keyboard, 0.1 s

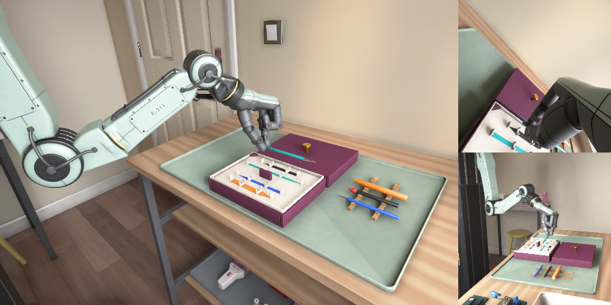R 76 311 673, 24 96 -10, 76 -13 63, 0, tips 20 42 149, 22 61 150, 8 54 78, -13 51 69. Camera 422, -3 45 89, 100 7 0

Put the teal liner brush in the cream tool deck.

> a9 f6 w1 k1
